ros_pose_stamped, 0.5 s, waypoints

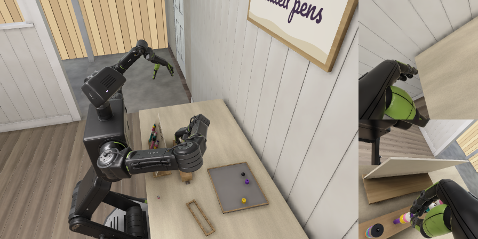R 361 -13 153, 0 -2 -100, -67 74 -1, 3, tips 13 37 124, 23 54 125, 7 56 126, -10 43 56, -22 41 51. L 339 432 347, 0 0 -100, -99 -10 0, 96, tips 15 12 123, 21 -106 124, 4 -106 125, -13 -107 122, -28 -104 102. Base. Camera 205 -893 1035, 13 78 -62, 98 -20 -5
right_pose: {position: {x: 0.3607, y: -0.0127, z: 0.1528}, orientation: {x: 0.358, y: -0.934, z: 0.008, w: 0.005}}
right_gripper: {position: 0.0030}
right_thumb: {thumb_x: 0.0132, thumb_y: 0.0371, thumb_z: 0.1236}
right_index: {index_x: 0.0234, index_y: 0.0538, index_z: 0.1246}
right_middle: {middle_x: 0.0069, middle_y: 0.0564, middle_z: 0.1256}
right_ring: {ring_x: -0.0098, ring_y: 0.0426, ring_z: 0.0561}
right_little: {little_x: -0.0218, little_y: 0.0414, little_z: 0.0510}
left_pose: {position: {x: 0.3388, y: 0.4316, z: 0.3474}, orientation: {x: -0.742, y: 0.671, z: -0.001, w: 0.000}}
left_gripper: {position: 0.0960}
left_thumb: {thumb_x: 0.0150, thumb_y: 0.0120, thumb_z: 0.1231}
left_index: {index_x: 0.0211, index_y: -0.1057, index_z: 0.1242}
left_middle: {middle_x: 0.0040, middle_y: -0.1062, middle_z: 0.1253}
left_ring: {ring_x: -0.0125, ring_y: -0.1069, ring_z: 0.1215}
left_little: {little_x: -0.0281, little_y: -0.1044, little_z: 0.1022}
base: {forward: 0.0000, left: 0.0000, turn_left: 0.000}

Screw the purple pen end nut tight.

right_pose: {position: {x: 0.3585, y: -0.0118, z: 0.1528}, orientation: {x: -0.082, y: -0.997, z: 0.005, w: 0.000}}
right_gripper: {position: 0.0000}
right_thumb: {thumb_x: 0.0192, thumb_y: 0.0491, thumb_z: 0.1196}
right_index: {index_x: 0.0219, index_y: 0.0491, index_z: 0.1229}
right_middle: {middle_x: 0.0060, middle_y: 0.0474, middle_z: 0.1216}
right_ring: {ring_x: -0.0101, ring_y: 0.0420, ring_z: 0.0557}
right_little: {little_x: -0.0211, little_y: 0.0405, little_z: 0.0517}
left_pose: {position: {x: 0.3390, y: 0.4320, z: 0.3472}, orientation: {x: -0.742, y: 0.670, z: -0.001, w: 0.001}}
left_thumb: {thumb_x: 0.0150, thumb_y: 0.0119, thumb_z: 0.1231}
base: {forward: -0.0007, left: 0.0000, turn_left: 0.000}
